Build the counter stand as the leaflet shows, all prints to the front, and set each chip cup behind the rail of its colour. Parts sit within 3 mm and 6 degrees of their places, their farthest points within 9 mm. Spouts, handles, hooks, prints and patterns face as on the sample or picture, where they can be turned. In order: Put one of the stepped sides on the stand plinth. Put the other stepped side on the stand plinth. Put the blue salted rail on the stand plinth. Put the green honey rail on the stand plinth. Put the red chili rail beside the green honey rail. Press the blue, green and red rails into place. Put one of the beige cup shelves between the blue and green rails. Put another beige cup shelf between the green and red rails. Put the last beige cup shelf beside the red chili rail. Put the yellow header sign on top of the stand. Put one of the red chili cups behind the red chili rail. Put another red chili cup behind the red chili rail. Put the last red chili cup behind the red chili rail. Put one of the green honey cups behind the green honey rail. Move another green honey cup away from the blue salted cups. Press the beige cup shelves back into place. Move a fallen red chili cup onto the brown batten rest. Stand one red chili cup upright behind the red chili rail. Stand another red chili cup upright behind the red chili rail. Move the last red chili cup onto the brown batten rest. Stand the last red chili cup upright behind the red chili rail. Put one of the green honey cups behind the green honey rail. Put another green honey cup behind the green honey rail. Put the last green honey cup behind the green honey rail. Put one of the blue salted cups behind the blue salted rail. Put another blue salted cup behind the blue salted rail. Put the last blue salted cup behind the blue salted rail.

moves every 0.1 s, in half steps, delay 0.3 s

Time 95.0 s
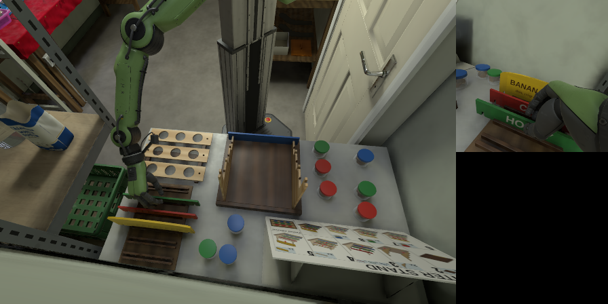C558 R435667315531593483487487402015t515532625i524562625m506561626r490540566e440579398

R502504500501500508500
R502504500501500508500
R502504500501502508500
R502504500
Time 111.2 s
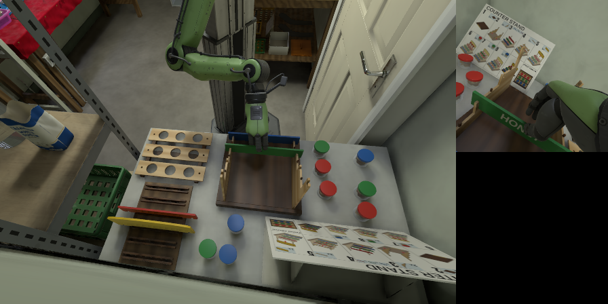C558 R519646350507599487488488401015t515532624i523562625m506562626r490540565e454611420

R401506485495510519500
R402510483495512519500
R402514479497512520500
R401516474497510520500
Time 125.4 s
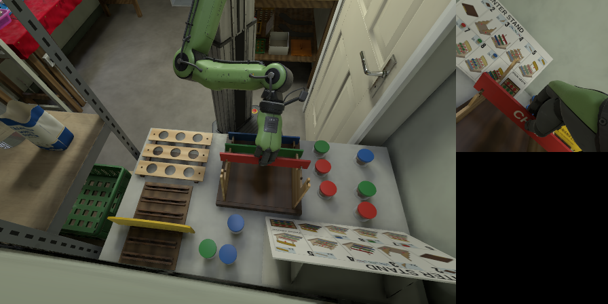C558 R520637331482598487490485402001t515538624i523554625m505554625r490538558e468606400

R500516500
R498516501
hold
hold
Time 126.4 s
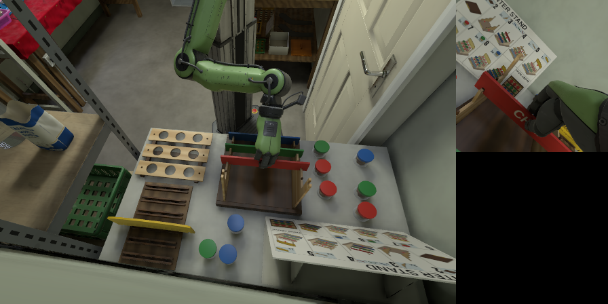C558 R521641331483598487491486401001t515538624i523554625m505553625r490538558e468607401

Rt504530486i497485493m500486492r500503504
R498510501502500501500t506542475i495479489m499480487r500502500
R496516501
R493518502504500501500m502481488r500500497
R494518500t505540476r499500497
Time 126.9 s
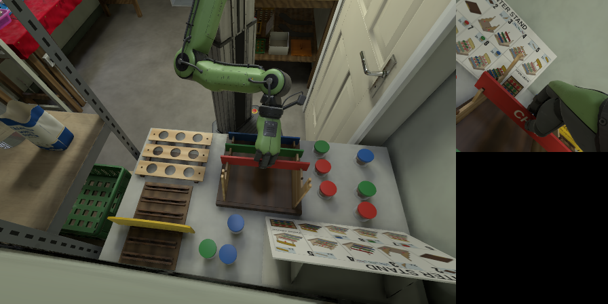C558 R521641331484598487491486401000t515538624i523554625m502553625r490540563e468607401

R496516501
R495514503502500501500r500501498
R496512501
R496506501501500502500
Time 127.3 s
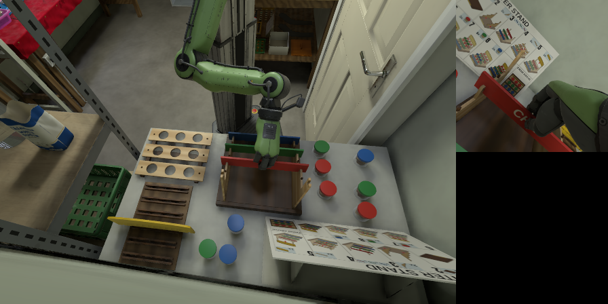C558 R520643331483598489491487401000t517539624i525554625m506553625r490541558e468608402

Rr500501499
hold
hold
R493506502
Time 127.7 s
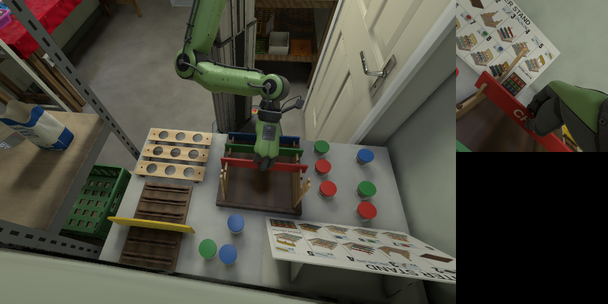C558 R520644331483598489492488401000t517539624i525554625m506553625r490542557e468608402

hold
R491506502
hold
hold
Ri493478489r500501499
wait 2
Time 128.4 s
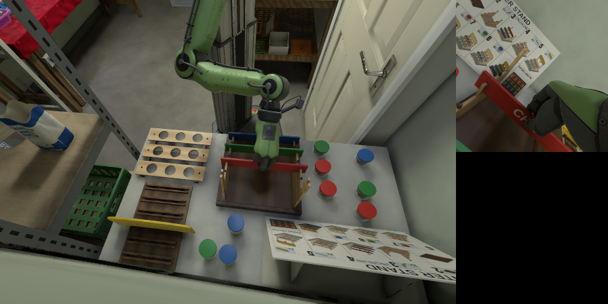C558 R520644331483598489492488401000t517539624i525554625m506553625r490543555e468608402

R491506502
R489506503
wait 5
R487506503
R487506503501500502500t503539477i493477488
hold
hold
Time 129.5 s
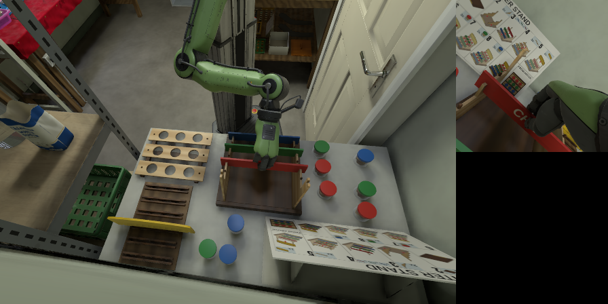C558 R520644331483598489492487401000t517540624i525554625m506553625r490543555e467608402

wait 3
Rt501521491i496488495m499490495
Rt499500500i500499500m500499500
Rt500499500i500501500m500501500
R489508501t500497500i501502500m500502500
Rt500497499i500503499m500503499
Rt499495500i500506500m500506500r500499503
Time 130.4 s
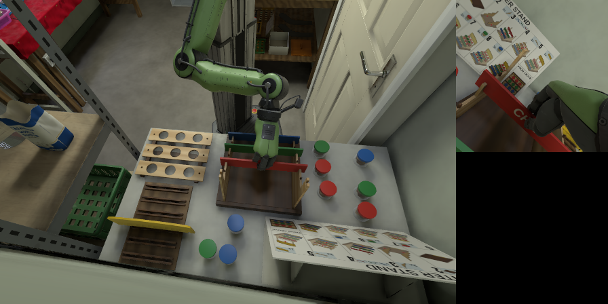C558 R519644331482598489492487401002t517538624i525556626m506555626r490543555e467607402

Ri499505500r500499505
Rt498497501r500499505
R500492500500500500500r500499505
R500482500499502502500r500499505
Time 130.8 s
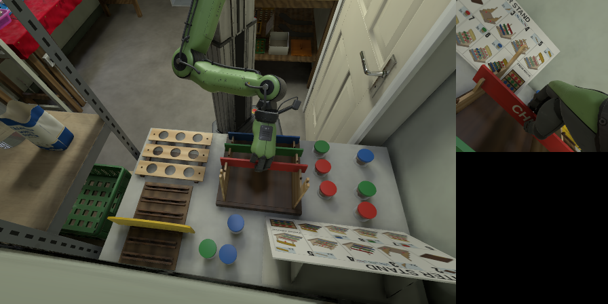C558 R518645332481598489492488401012t517534624i525561626m506560625r490543557e466607402

R513470499498504499500r500499504
R534462496498506491500r500499503
R557466494498504483500
R577478497502502478500
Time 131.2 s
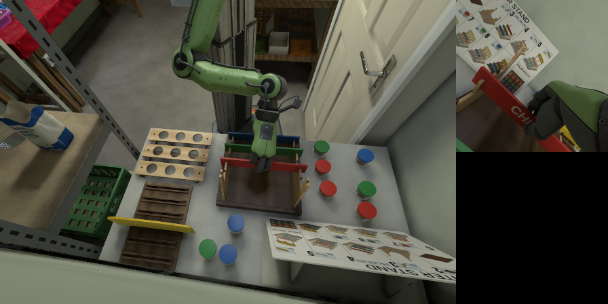C558 R518643331481598489491487401016t515532624i524562626m506562626r490541564e467607401

R584488501502500476500
R582494503504498476500
R562502502503498482500
R535512501501500488500
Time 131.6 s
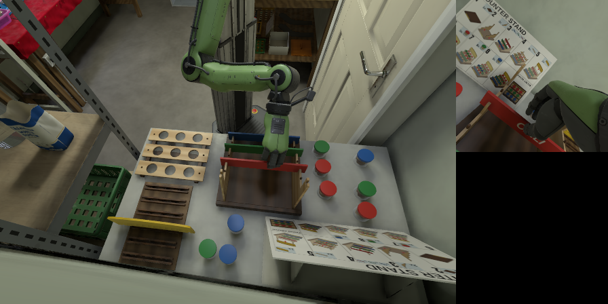C558 R531637331493599490487489401016t515532624i524562626m506562626r490540566e479612400

R512518501502500494500
R501520502
R499516504
hold
